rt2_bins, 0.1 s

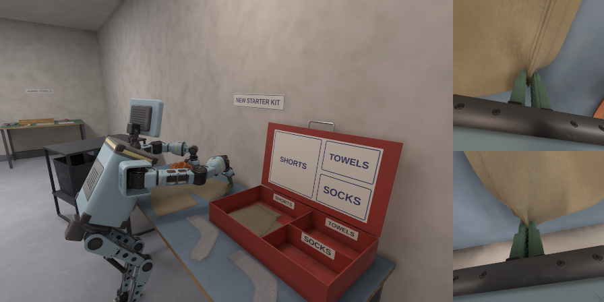R 755 -190 885, 40 0 -92, -1 100 -1, 3. L 644 179 865, 1 -1 -100, 1 100 -1, 10. Base. Camera -247 -1450 1561, 58 77 -26, 80 -60 1

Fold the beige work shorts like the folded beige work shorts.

0 126 128 134 128 127 128 255 126 128 132 128 128 128 242 128 128 128
